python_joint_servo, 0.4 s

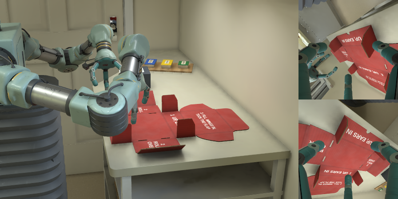R joints 78 38 -63 114 -123 114 127, 449 -103 126, 0 33 -94, 0 94 33, 105, tips 0 -62 147, 51 30 147, -52 30 147. L joints 46 47 -29 124 -111 101 122, 400 123 130, 0 -73 -69, 0 69 -73, 100, tips 0 63 147, 49 -28 147, -48 -28 147. Torso joints 338. Base. Camera 257 -1328 641, 19 91 -37, 98 -21 0
right.servo_j([1.354, 0.664, -1.099, 1.981, -2.150, 1.981, 2.212])
right.gripper.move(0.105)
right.move_thumb(0.000, -0.062, 0.147)
right.move_index(0.051, 0.030, 0.147)
right.move_middle(-0.052, 0.030, 0.147)
left.servo_j([0.804, 0.815, -0.515, 2.162, -1.945, 1.771, 2.128])
left.gripper.move(0.100)
left.move_thumb(0.000, 0.063, 0.147)
left.move_index(0.049, -0.028, 0.147)
left.move_middle(-0.048, -0.028, 0.147)
torso.move(0.338)
base.move(0.000, 0.000, 0.000)

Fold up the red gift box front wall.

right.servo_j([1.543, 0.426, -1.353, 1.770, -2.278, 2.133, 2.188])
right.gripper.move(0.091)
right.move_thumb(0.000, -0.053, 0.147)
right.move_index(0.043, 0.025, 0.146)
right.move_middle(-0.043, 0.025, 0.147)
left.servo_j([0.645, 0.792, -0.397, 2.209, -1.877, 1.668, 2.127])
left.gripper.move(0.081)
left.move_thumb(0.000, 0.049, 0.147)
left.move_index(0.041, -0.024, 0.147)
left.move_middle(-0.042, -0.024, 0.147)
